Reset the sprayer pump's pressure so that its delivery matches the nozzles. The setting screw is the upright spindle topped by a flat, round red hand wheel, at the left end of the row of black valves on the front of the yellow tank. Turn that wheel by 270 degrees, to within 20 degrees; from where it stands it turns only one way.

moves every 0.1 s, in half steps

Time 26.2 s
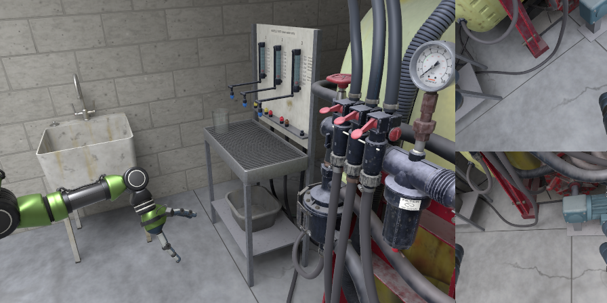C525 R498664336553562558552530420126t500425646i512574647m488574647e398606306 L453664452565574518476542413126t500575645i512426647m488426647e351606408

R498498499 L498498499
L506484500499496497500
L521464502497492497500
L542434505492484492500
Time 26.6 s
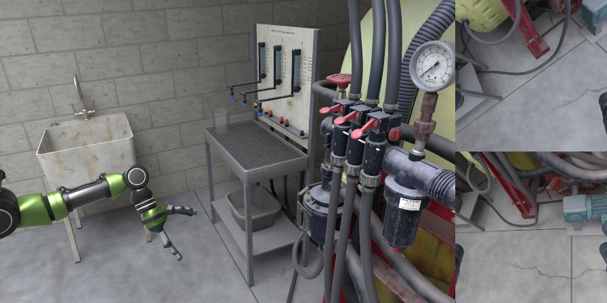C525 R498664336553562558552530420126t500425646i512574647m488574647e398606306 L455661452565573519479542412126t500575645i512426647m488426647e351606408

L558410507489478489500
L569392507488476488500
L575384508486474487500
L576382506484476487500
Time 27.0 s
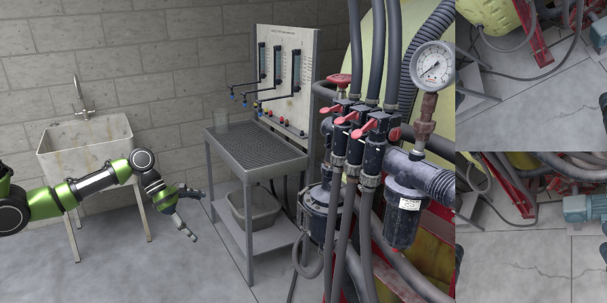C525 R498664336553562558552530420126t500425646i512574647m488574647e398606306 L467645453567571523494536407126t500575645i512426647m488426647e356606411

L578382507481476488500
L575382508479476487500
L575380508479478489500
L575380508478478491500
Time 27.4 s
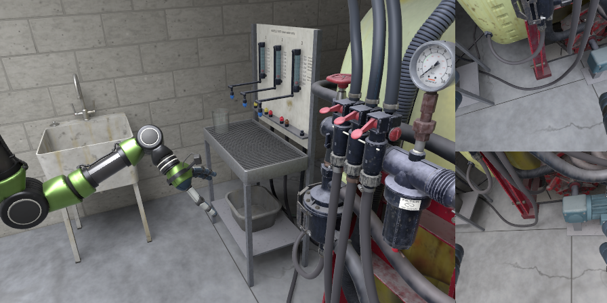C525 R498664336553562558552530420126t500425646i512574647m488574647e398606306 L478628454568569524507527404126t500575645i512426647m488426647e365605416

L575380508478478491500
L575380508477478492500
L575380508477478492500
L572378509477480492500
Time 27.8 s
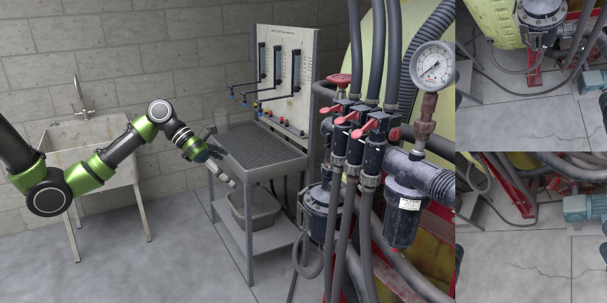C525 R498664336553562558552530420126t500425646i512574647m488574647e398606306 L492606456568569524521513403126t500575645i512426647m488426647e378601423

L572380509477480492500
L572378509475480492500
L572378509474478494500
L570376508474478494500
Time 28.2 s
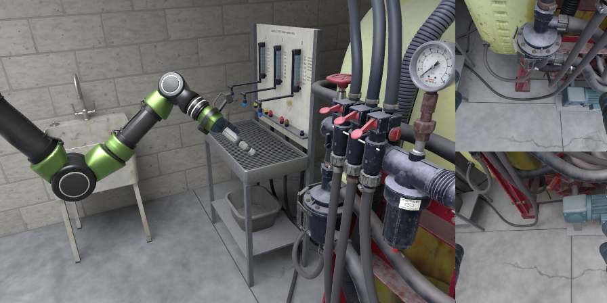C525 R498664336553562558552530420126t500425646i512574647m488574647e397606306 L504587458568570522533498406126t500575645i512426647m488426647e393595429

L570376508475478492500
L569376507475480492500
L569378507476480490500
L569376507477480488500
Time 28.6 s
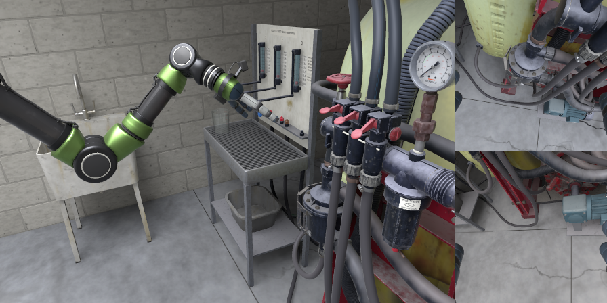C525 R498664336553562558552530420126t500425646i512574647m488574647e397606306 L516567459568570520543484411126t500575645i512426647m488426647e406585434

L569378507478480486500
L569376507479482483500
L568378505480482481500
L563382505482484477500
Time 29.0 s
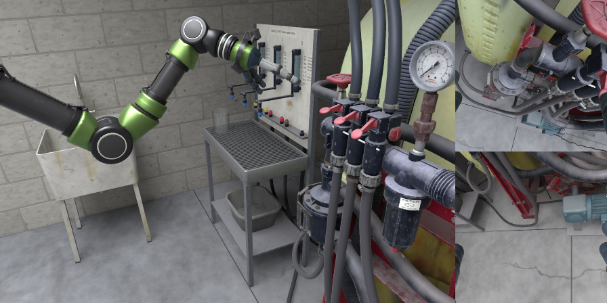C525 R498664336553562558552530420126t500425646i512574647m488574647e397606306 L528548460572566520550469419126t500575645i512426647m488426647e418574438

L559390503484486476500
L550404504489488476500
L542420505494490478500
L529442504496494483500
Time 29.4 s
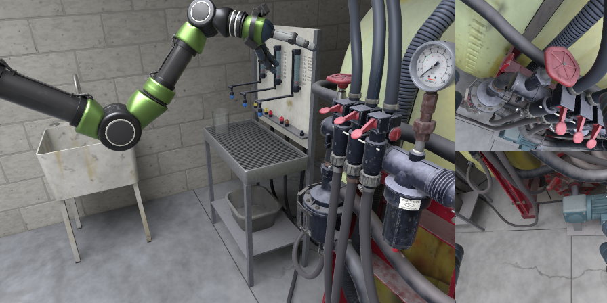C525 R498664336553562558552530420126t500425646i512574647m488574647e397606306 L537532461579558521551458425126t500575645i512426647m488426647e424566439

hold
hold
hold
hold
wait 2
